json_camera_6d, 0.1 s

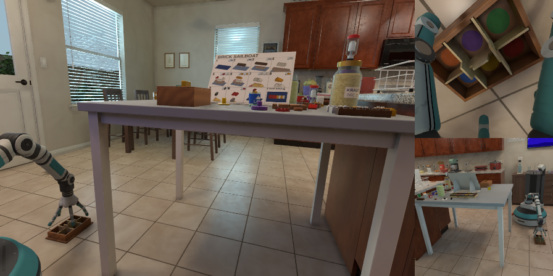R -865 498 1331, -3 98 21, 97 8 -22, 158, tips 0 -90 147, 111 -36 131, 53 73 147, -53 73 147, -108 -35 134. Base. Camera 888, 3 -98 -21
{"arm": {"position": [-0.865, 0.498, 1.331], "rotation": [0.235, -0.194, 0.952, 0.971, 0.078, -0.224], "gripper": 0.158, "thumb": [0.000, -0.090, 0.147], "index": [0.111, -0.036, 0.131], "middle": [0.053, 0.073, 0.147], "ring": [-0.053, 0.073, 0.147], "little": [-0.108, -0.035, 0.134]}, "base": [0.000, 0.000, 0.000]}

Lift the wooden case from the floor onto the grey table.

{"arm": {"position": [-0.865, 0.516, 1.335], "rotation": [0.235, -0.193, 0.953, 0.971, 0.078, -0.224], "gripper": 0.158, "thumb": [0.000, -0.090, 0.147], "index": [0.113, -0.037, 0.129], "middle": [0.053, 0.073, 0.147], "ring": [-0.053, 0.073, 0.147], "little": [-0.111, -0.036, 0.130]}, "base": [0.000, 0.000, 0.000]}
